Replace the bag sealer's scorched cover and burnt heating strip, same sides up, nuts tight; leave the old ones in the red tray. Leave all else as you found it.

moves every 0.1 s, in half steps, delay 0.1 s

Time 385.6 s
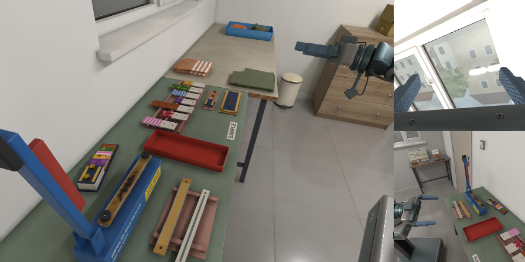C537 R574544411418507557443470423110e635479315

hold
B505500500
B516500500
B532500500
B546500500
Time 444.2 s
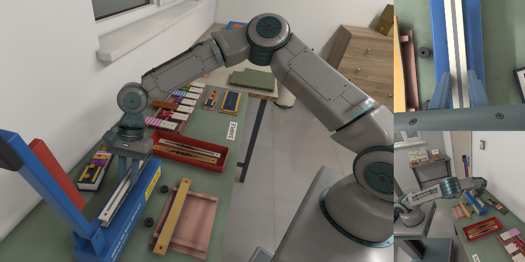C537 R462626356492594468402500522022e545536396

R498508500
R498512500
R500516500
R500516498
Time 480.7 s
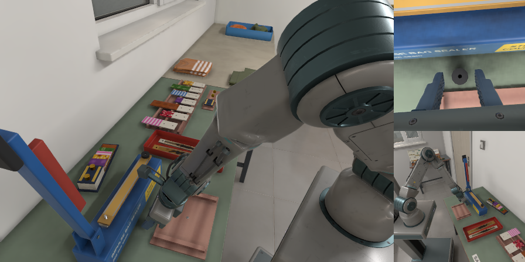C537 R478644341456589511523500597042e535517302

R500526500500490500500e483530488
R498528500500488500500e481532488
R498522500500492500500e485524494
R500512500500496500500e492514497
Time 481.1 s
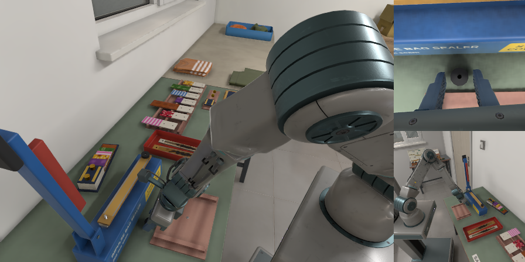C537 R478649341455589508517500599037e531522300

R500506500500498500463e496506498
Re498502500
hold
hold
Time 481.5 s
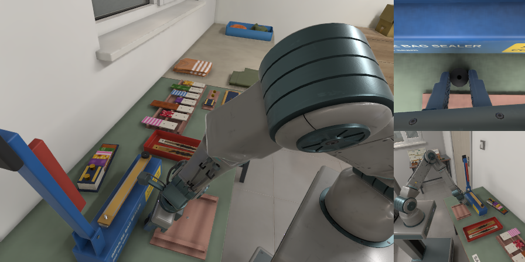C537 R478650341455589507516500599025e531523299

R500498500
R500478500
R500454500500498500500
R502428500500486500500e541430542
R502414498500470500500e551420559
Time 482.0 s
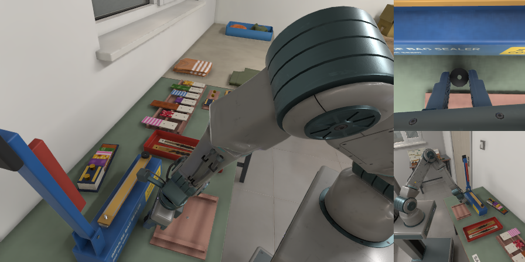C537 R478644341455589507514500599025e535514304

R500408496500452500500e552420577
R495412492500436498500e548432575
R480424486500428498500e532458557
R466440482500428498500e510486533
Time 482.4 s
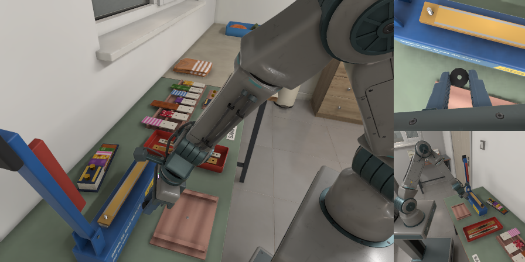C537 R477625339456589490477500597025e545501318

R451466473500428498500e480514516
R440486470500428500500e457536509
R432500469500430500500
R435502471500438500500
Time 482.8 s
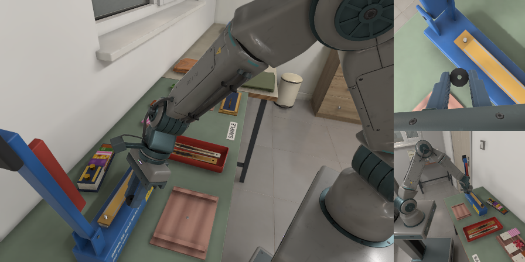C537 R467619334467589469432500573025e538507320

R447506475500454500500
R462510484500472500500
R477508490500486502500
R489504495500494502500
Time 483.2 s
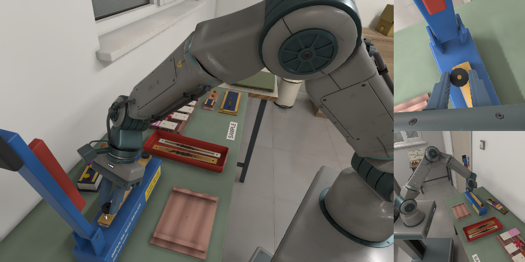C537 R456620329478589461413500550025e531514321

hold
R498500500
hold
R500500500
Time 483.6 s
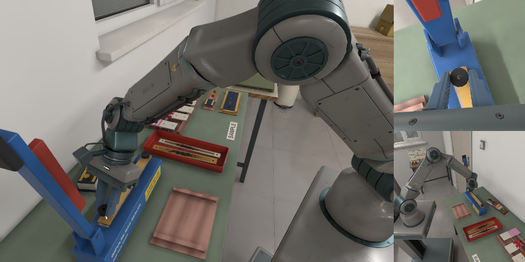C537 R455621329478589461412500548025e530515321

hold
R502504500
R500510500
R500512500
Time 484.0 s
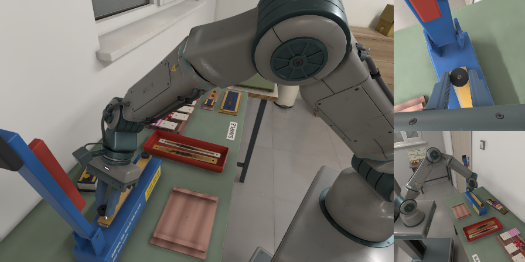C537 R455621329478589461412500548025e530515321

R500510500
R500508502
R500508502
R498506500
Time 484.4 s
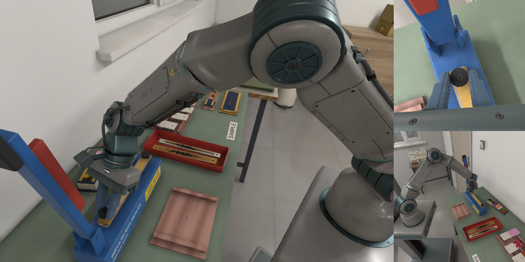C537 R455624329478589461413500548025e529516322

R500504498
R502502496
hold
R504500500
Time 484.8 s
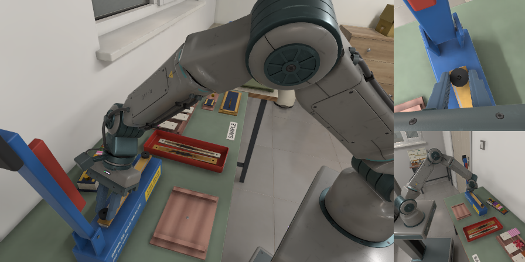C537 R455624329478589461413500549025e529516321

hold
R502502502
R500504504
R500508502
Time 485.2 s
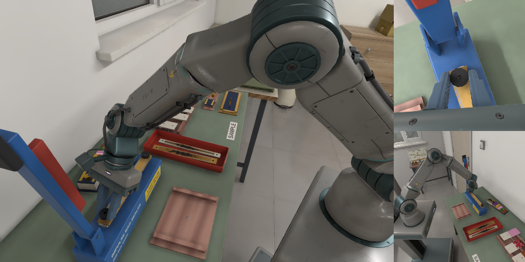C537 R456625329478589461413499548025e529516322

R500510500
R500508500
hold
hold
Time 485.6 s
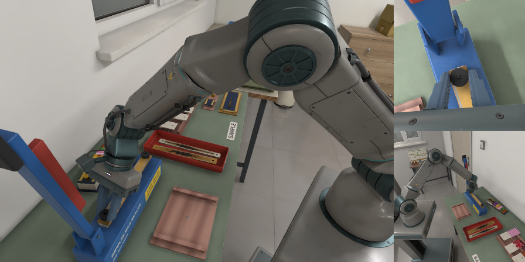C537 R456625329478589460413500549025e529517322

R500504500500498500510
R498500500500498500503
R492498503
R486496503
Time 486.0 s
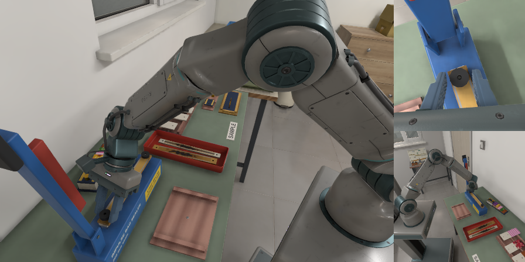C537 R455626329478589460412500548028e528518322

R482498484
R480498464
R495498472
R516498496
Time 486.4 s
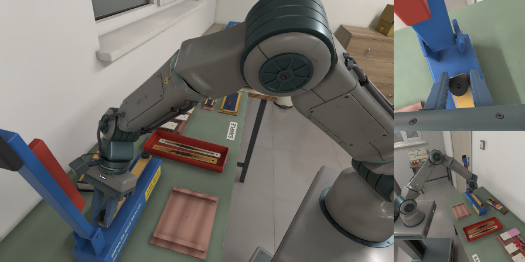C537 R453626324478589460412500547028e528518319

R534498533500502500500
R536498552
R528498551
R510498533
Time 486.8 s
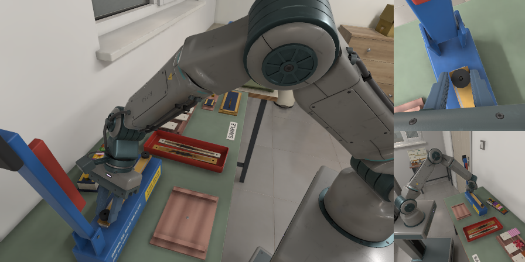C537 R458626331478589460413500549029e529516324

R482500502
R467502471
R468500449
R470500445
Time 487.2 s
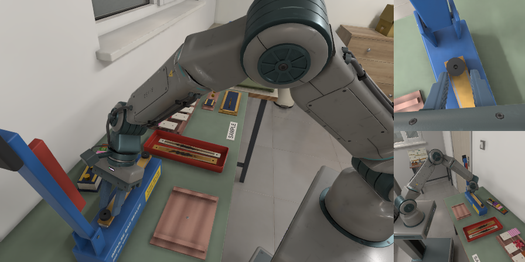C537 R455626330479589460412501548030e528518322

R493500469
R518500496
R533498531
R536498552
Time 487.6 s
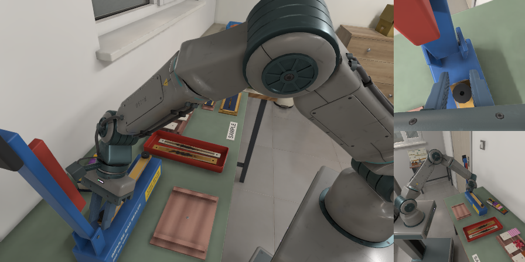C537 R454626325478589460412500548030e529517321

R530498553
R510498535
R482500502
R467502469
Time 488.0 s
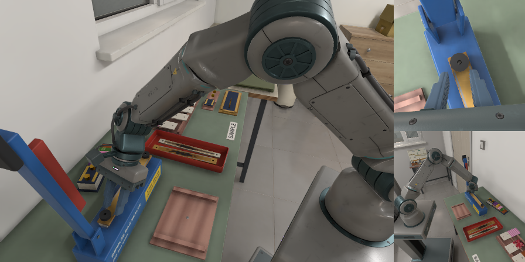C537 R458626334478589460413500548028e528517324

R468502447
R470500445
R493500469
R520500498
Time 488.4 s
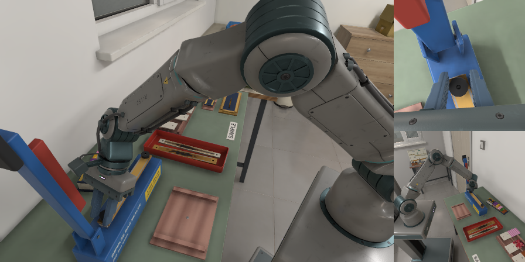C537 R452626324479589460412500548028e528519319

R534500533
R536498554
R530498553
R508498533
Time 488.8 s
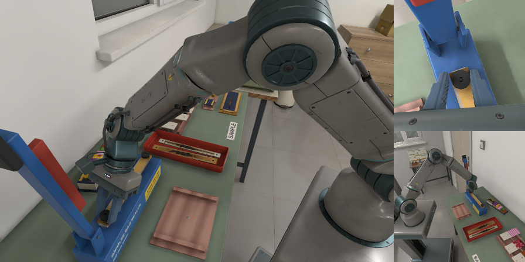C537 R458626331477589460413499549029e529516324

R482500500
R467502471
R470500449
R470500445
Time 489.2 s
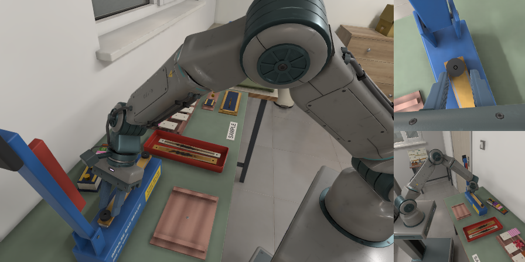C537 R455626330479589460412501548030e528518322

R493500469
R518500498
R534498533
R536498552
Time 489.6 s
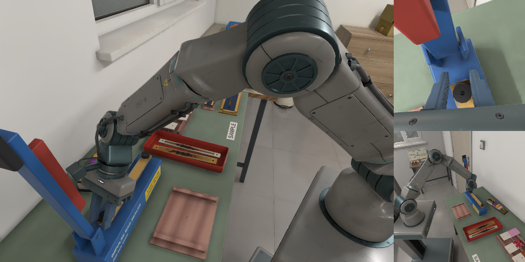C537 R454626325478589460412500548030e529517321

R530498553
R510498535
R482498502
R467502469
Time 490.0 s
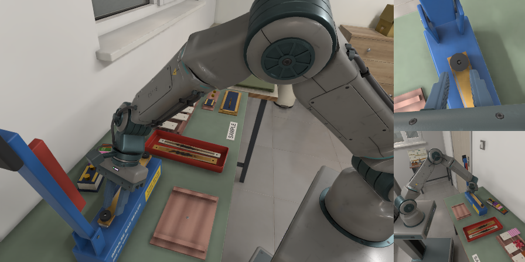C537 R458626334478589460413500548028e528517324

R468502447
R470502443
R490500467
R515500494
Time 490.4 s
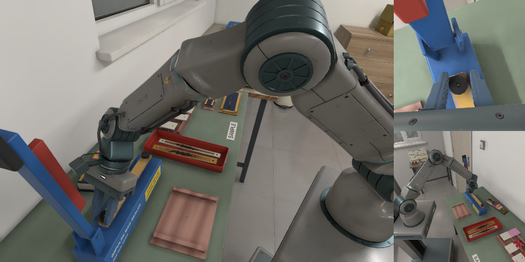C537 R453626324479589460412500548028e528519320

R534498533
R536500556
R534500569
R520498554
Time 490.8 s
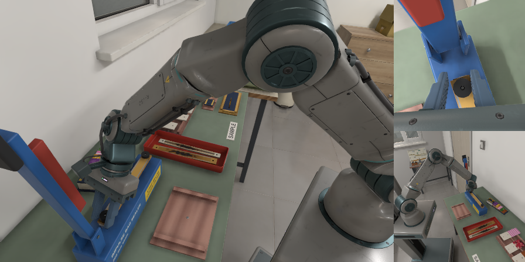C537 R456626329477589460412499547030e529516324

R494498517
R469500473
R482504462
R494502466
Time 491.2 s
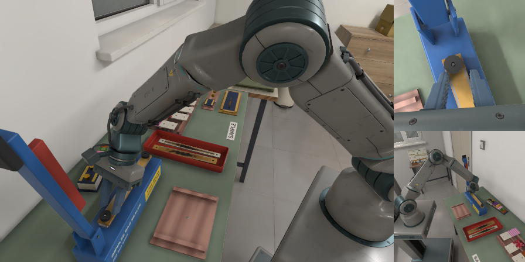C537 R456626334479590461413500548029e528518324

R494502464498500502500
R494502464
R492502465
hold
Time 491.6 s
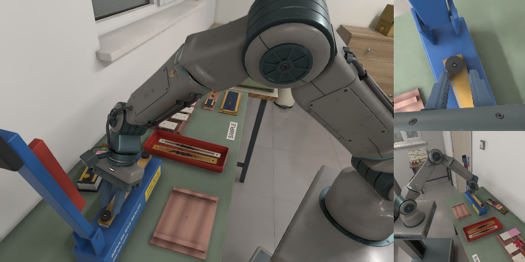C537 R457626333479590462413500548028e528517323

hold
hold
R501502508
R509500527498498500507
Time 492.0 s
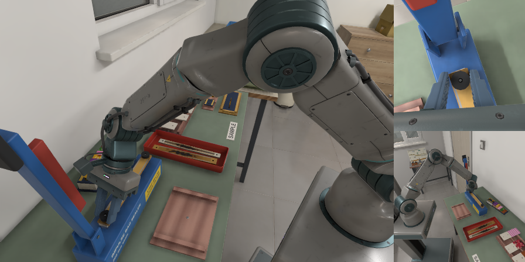C537 R455626327479589461412500547029e528517321

R509500525500480500500
R501500508500456500500
R495502492502430498500
R497502490504414498500
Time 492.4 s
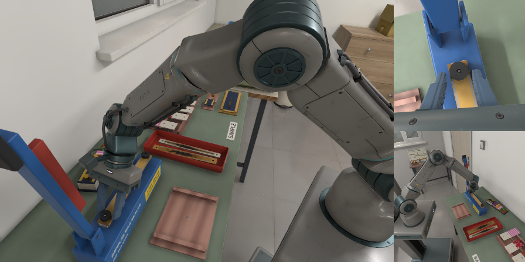C537 R456626331487589457404500528036e525522326

R499500490504404500500
R499500492504408500500
R500500496502432500500
R500502496500458500464
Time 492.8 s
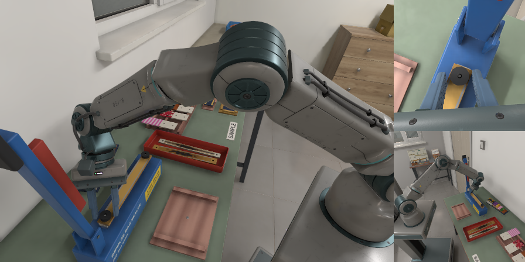C537 R455626329516591461407500464036e519532327

R500500498500480500500
hold
hold
hold
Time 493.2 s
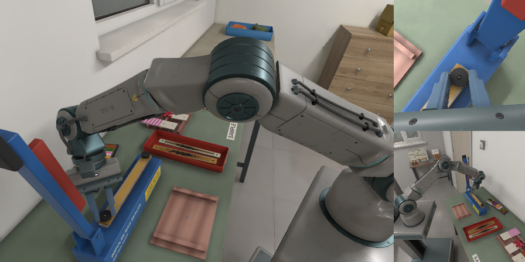C537 R456627329520590463412500452025e518534327

hold
R500500498500546502500
R500500498500592502500
R500500498500614502500
R498498498500614502500
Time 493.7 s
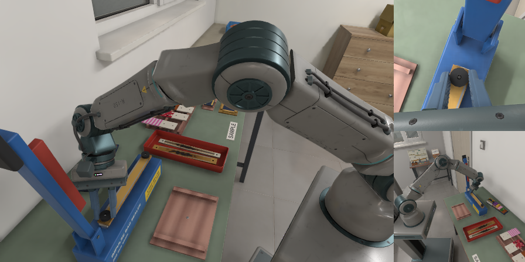C537 R456627329500591458400500500025e523525325

R498498498498614502500
R498498498498616502500
R498498498500616502500
R498498498500616502500
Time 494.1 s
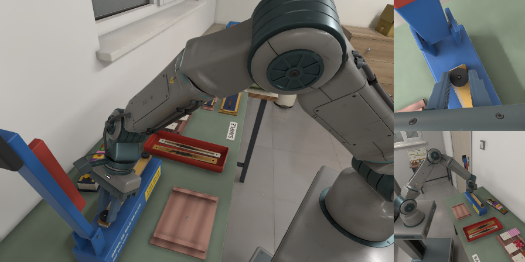C537 R456627329470591471431500572025e531515316

R498496498500614502500
R498496498500608502511
R498496498498572502500
R500496498498532502500
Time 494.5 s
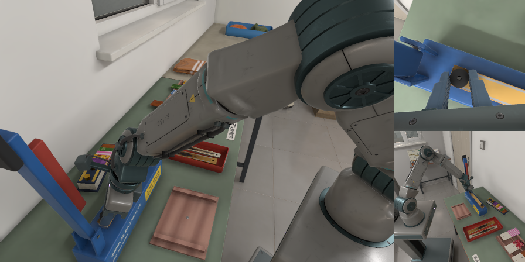C537 R455627328458591497492500600036e537514302

hold
R500500502500498500500
R502502500502462500500
R502502502502420500500
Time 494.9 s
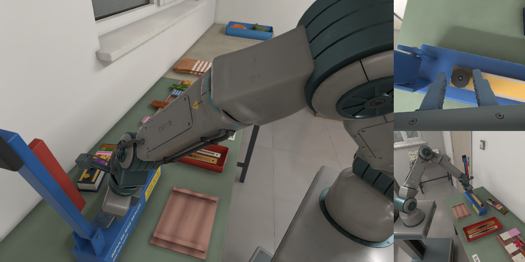C537 R455627328458591494486500599036e537513303

R501500506500394498500
R498498502500386498500
R500500496500386498500
R502500498500386500500
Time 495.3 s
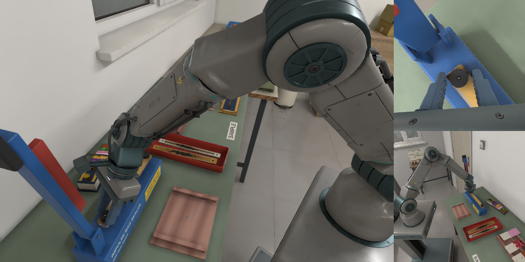C537 R455626329475591467420500560036e530516319

R502500502500386500500
R500502502500388498500
R500502500500414498500
R500500500498448500464
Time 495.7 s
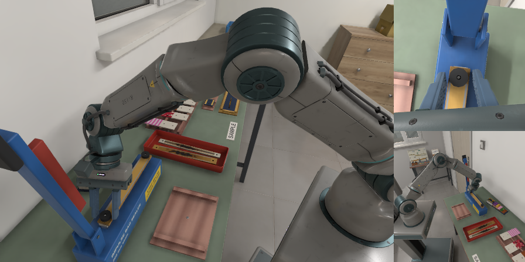C537 R455627329505591458401500489036e522527326

R502498500498478500500
R498498500500492502500
hold
R500498500500502500500
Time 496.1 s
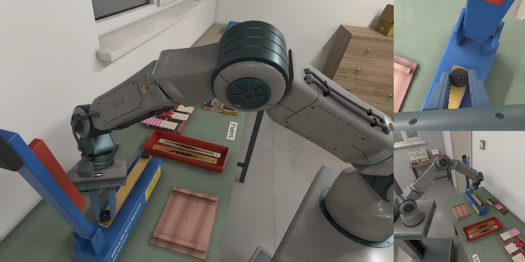C537 R456627329509591459402500479025e521528327

R500498500500536500500
R498498500500582502500
R500498498500610502500
R498498498500616502500
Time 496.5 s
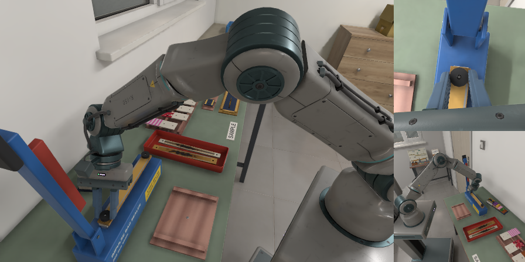C537 R456627329490591459403500523026e525521324

R498498500498596500500
R500496500498566500500
R500496502498546500500
R500496502500542500500
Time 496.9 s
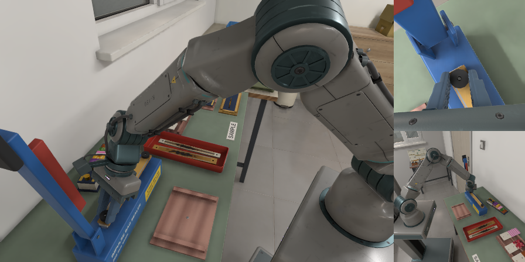C537 R455627329471591469427500568024e531515318

R502496502500540500500
R500496500500542500500
R500500500500490500500
hold
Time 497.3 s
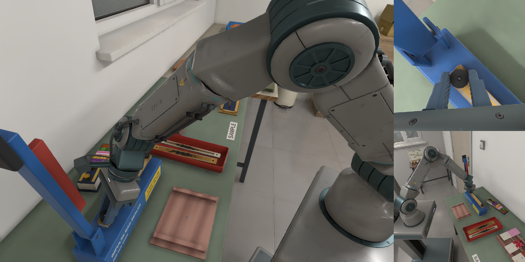C537 R455627329467591474439500579025e532514315

hold
R502500502
hold
R502500502500506500500
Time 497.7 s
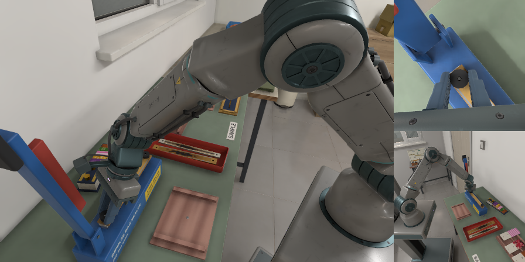C537 R455627329469591472433500575025e532514316

R502498502500530502500
R502496502500554502500
R502496500500564502500
R502496500500558500500
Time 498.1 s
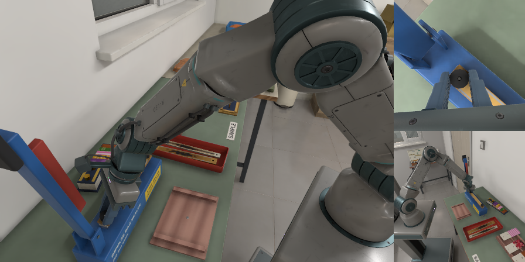C537 R455627329461590482457500590026e534513312

R502496500500542500500
R504496500500524500524
hold
R502498500500506500500
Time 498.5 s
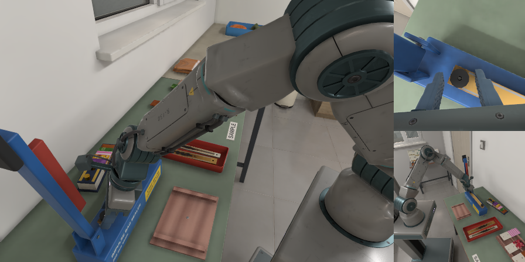C537 R456626329459591489475500597050e536512307

hold
R500492502
R503470506
R509448509
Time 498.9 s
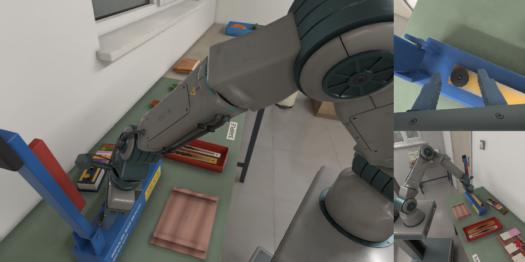C537 R456624329459591490476500597050e537511307

R524432518
R543426526500500498500
R564430535501500494500
R576440538503500492500
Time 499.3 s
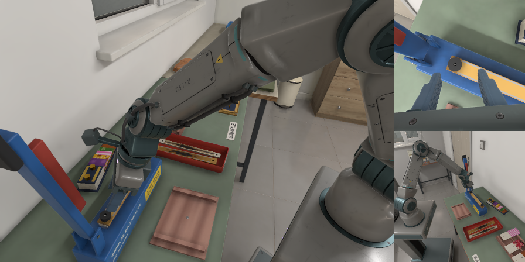C537 R464610334460591490476500597050e548501308

R574450536503500490500
R563458529501500490500
R551468523501500492500
R536478516
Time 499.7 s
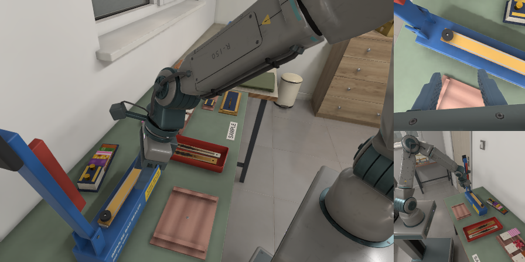C537 R477601340466594491476500597050e559493310

R517488510
R504498504
hold
hold
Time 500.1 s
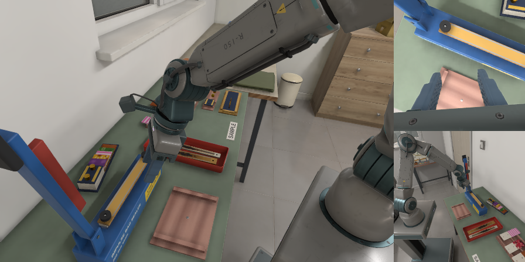C537 R480599341466594491476500597050e561492311

hold
hold
hold
hold
